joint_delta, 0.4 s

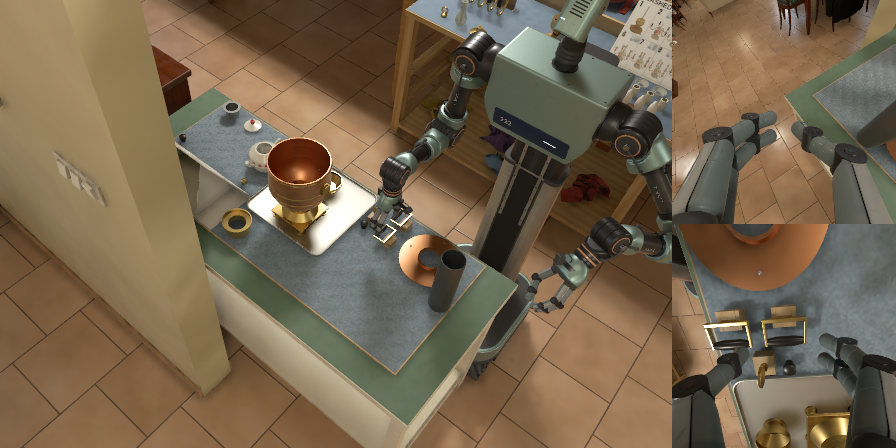R joints -7 6 114 6 -107 4, 371 -261 113, 0 0 -100, 100 -3 0, 76, tips 0 -47 145, 12 46 147, -12 45 146. L joints 0 50 136 45 -70 88, 510 264 377, 72 -26 -65, -52 -82 -24, 15, tips 0 17 146, 12 -16 147, -12 -15 147. Torso joints 835. Base. Camera 1432 341 1664, -48 -37 -80, -64 77 4

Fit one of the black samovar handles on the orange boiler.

R489490423491592489501t500500499i500501500m500500500 Lt500500500i500500500m500500500 B500500500
